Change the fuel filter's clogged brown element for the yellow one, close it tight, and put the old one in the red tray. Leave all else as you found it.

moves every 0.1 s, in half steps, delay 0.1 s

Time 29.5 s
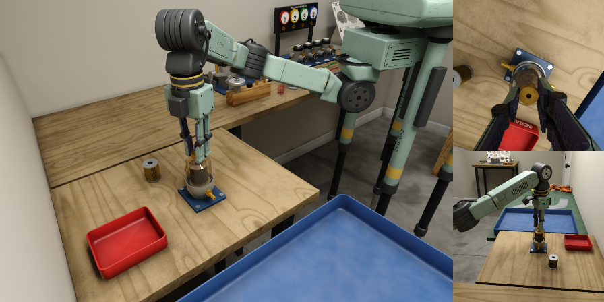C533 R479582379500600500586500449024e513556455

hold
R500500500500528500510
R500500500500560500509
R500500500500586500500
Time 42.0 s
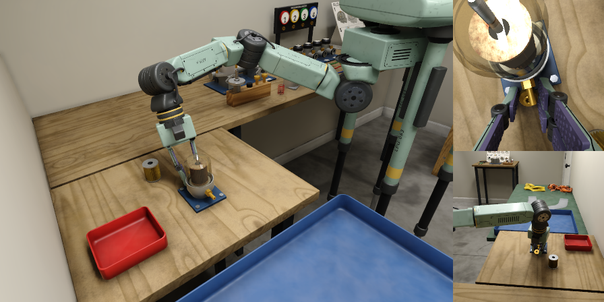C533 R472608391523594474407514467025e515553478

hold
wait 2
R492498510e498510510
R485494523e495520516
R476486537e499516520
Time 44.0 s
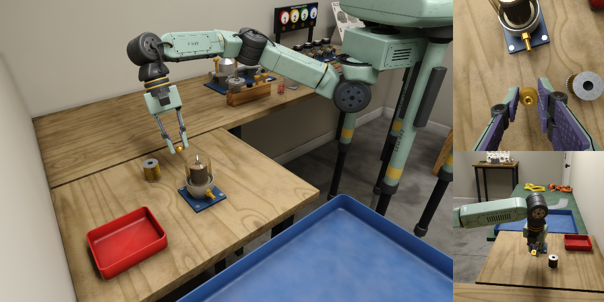C533 R463596409523593473407513466025e516552484

R526516503476490493500e514492541
R532518507467490489500e518494551
R534516508461494488500e523494557
R533514511455498486500e527496563
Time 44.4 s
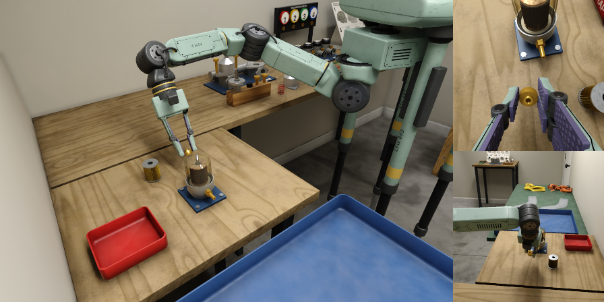C533 R469599410530585457410511457025e519551492

R529508515451506484500e529496565
R519504519451514484500e533500567
R509502524451522486500e535502566
R499502528453526490500e537506564
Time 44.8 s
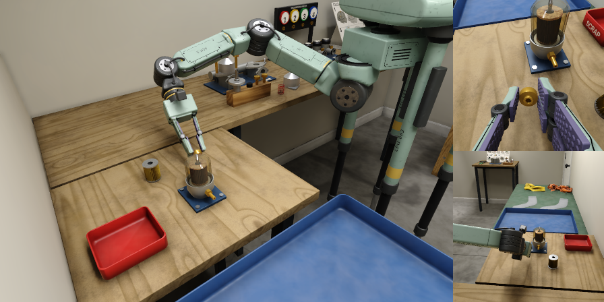C533 R474601413534562429408505460025e526550505

R491502532460530492500e539506560
R486504535466530496500e536508552
R485504531474526497500e530508543
R489506523482520499500e521506529
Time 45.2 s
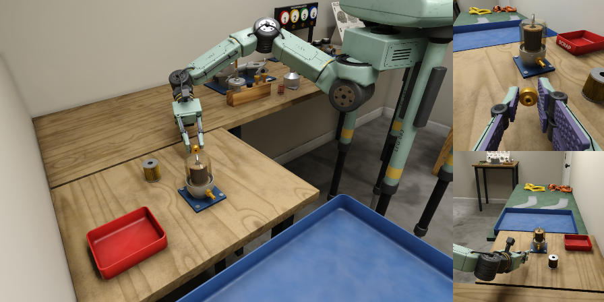C533 R472602420519538410402501480025e534551518

R495504512490510500500
R496502506496504500500
hold
hold
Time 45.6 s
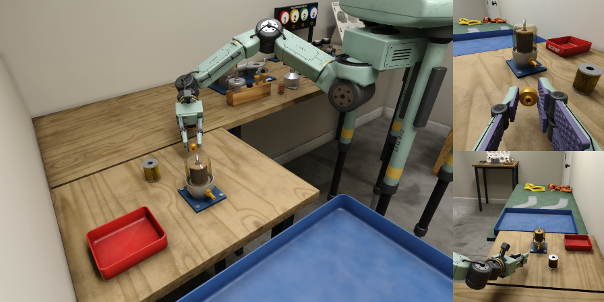C533 R471602422513532406401500487025e537552522

hold
R502512500e498514506
R502524500e495530512
R500528500e495532512
R500524500
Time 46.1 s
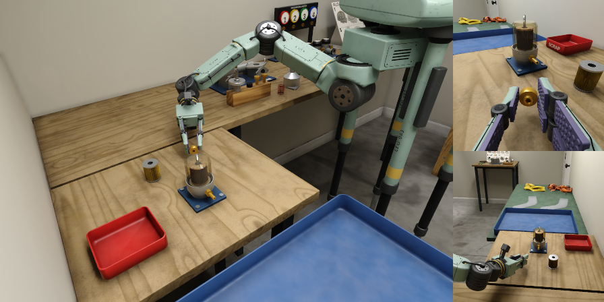C533 R471605422513532406401500487025e536555523

R500518500502500500500
R500514500
hold
hold
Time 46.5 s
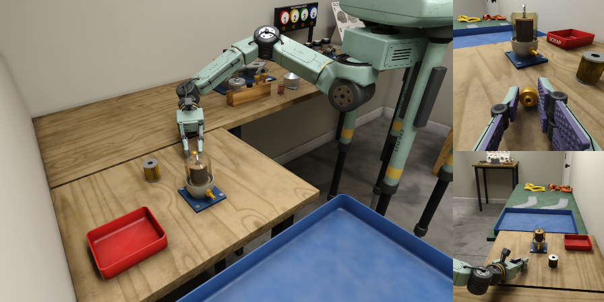C533 R471609422513533406401500486025e535558524

R500502500
hold
R500502500500500500510
hold
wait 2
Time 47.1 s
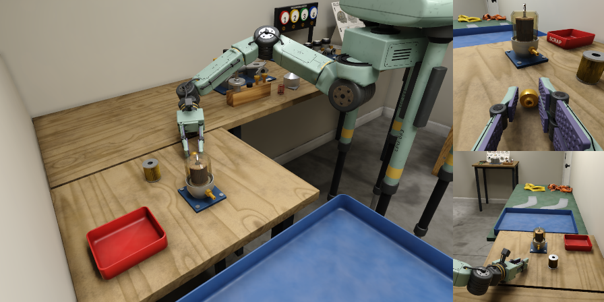C533 R471609422513532406401500486030e535559524

hold
hold
R498498500510500502507e504484496
R500494498520500503500e506472492
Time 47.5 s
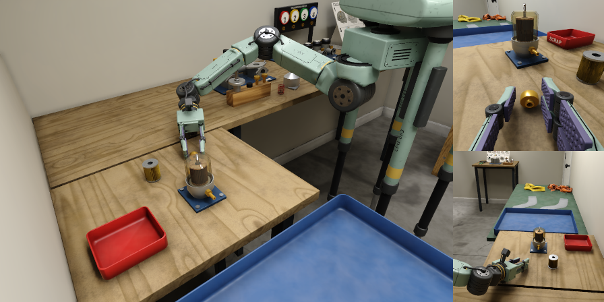C533 R471609422513532406401500486035e535559524

R500492498528500505500e507458484
R500492496532500505500e507448476
R500494494536500504500e505444468
R502496494536500504500e502446464
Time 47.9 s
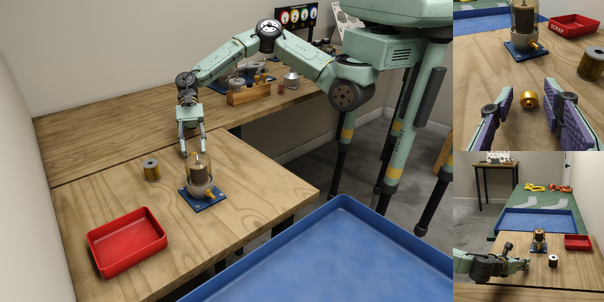C533 R471608422512549414401500486042e536551521

R502498494538500506500e502450462
R500498494538500506500e500456462
R502500494536500504500e497472468
R500500496536500504500e491486472
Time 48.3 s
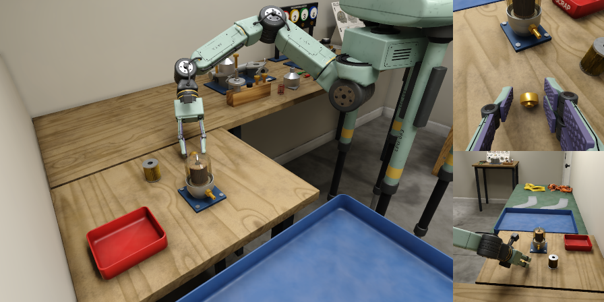C533 R471607420509571430401500486042e537541513

R500500496536500504500e487496475
R500500494538500506500e483496471
R502502494538500506500e480496467
R502502494536500506500e478498463
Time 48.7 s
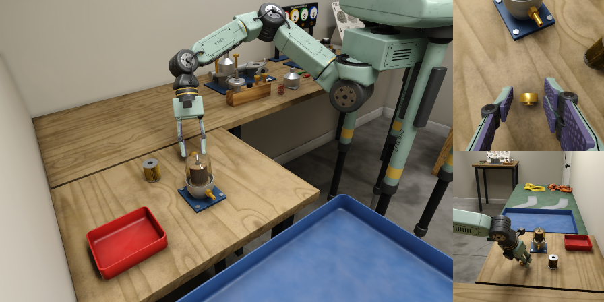C533 R471607419507587451401500487042e534539508

R500504494536500504500e478498459
R500504496536500504500e476498453
R502504494536500506500e478498451
R502504494536500506500e478500449
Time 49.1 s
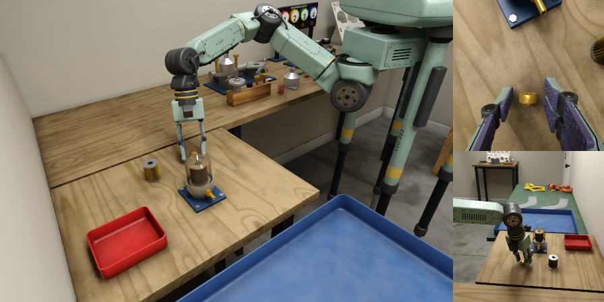C533 R471608418503597477401500487042e529538499

R500502494538500504500e477502443
R500504496536500504493e477504443
R500504496530500505500e478512455
R502502498524500505500e480516467
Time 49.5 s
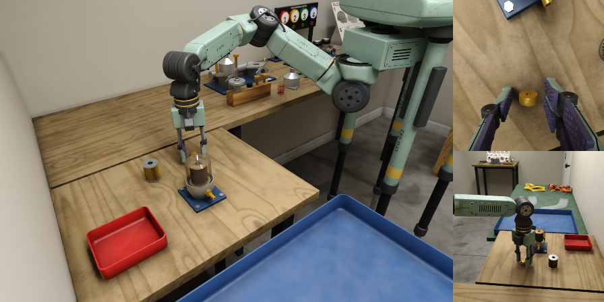C533 R471609417500600503401500487041e525539488

R500502498514500503500
hold
hold
hold
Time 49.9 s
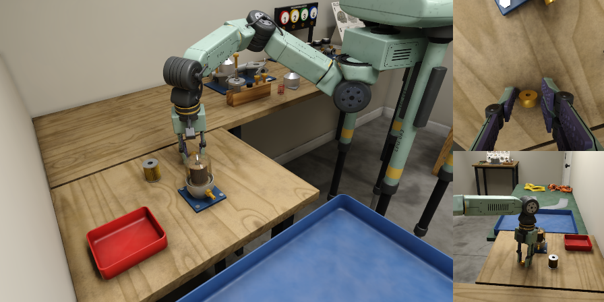C533 R471609417498599514401499487035e522541483

hold
hold
R500500500500500500480
hold
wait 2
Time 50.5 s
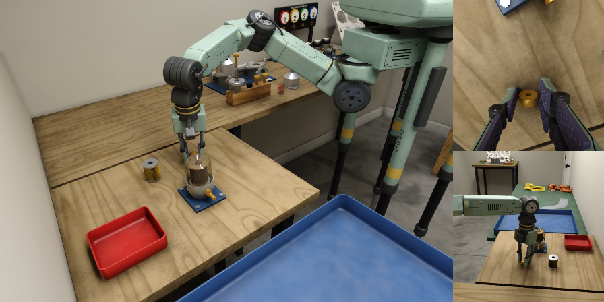C533 R471609417498599514401499487026e522541483

hold
hold
hold
hold
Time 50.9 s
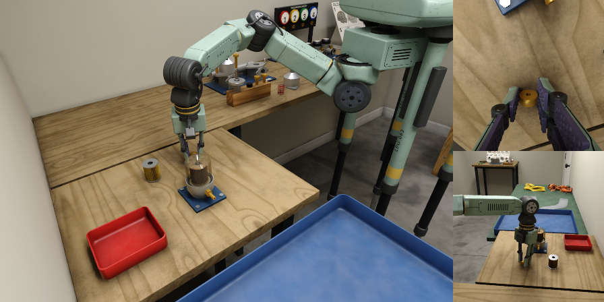C533 R471609417498599514401499487024e522541483

hold
hold
R502478500e496506504
R502460500498502500500e494512510
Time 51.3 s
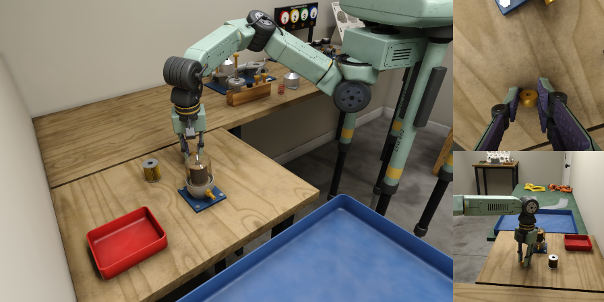C533 R471609417498599514401499487024e522541483

R500462500488510501500e495520528
R498480498478518503500e498530546
R496488494472524505500e495544556
R496492490470524507500e491556554
